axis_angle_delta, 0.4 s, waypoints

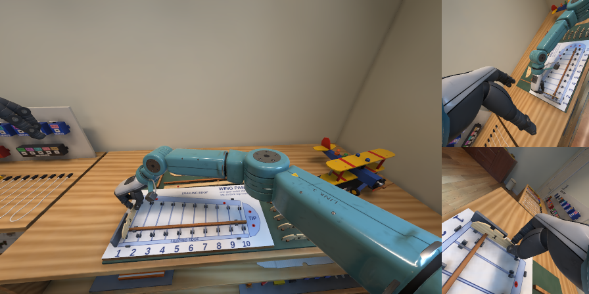R 570 144 60, 4 9 -100, 33 94 10, 0, tips 16 39 124, 17 52 126, 7 45 62. L 478 256 368, 0 0 -100, -76 65 0, 96, tips 15 12 123, 21 -106 124, 4 -106 125. Base. Head -19 32. Camera 175 -29 489, 81 -27 -52, -32 -95 0

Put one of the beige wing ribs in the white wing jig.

right position: 0.1 0.0 -0.3; rotation: 0.16 0.04 -0.99 1.8; thumb: 0.1 0.8 -0.2; index: 0.1 -0.9 -0.3; middle: 0.0 0.0 0.0
left position: 0.0 0.0 0.0
base: 0.0 0.0 0.0
head: 0.1 0.0
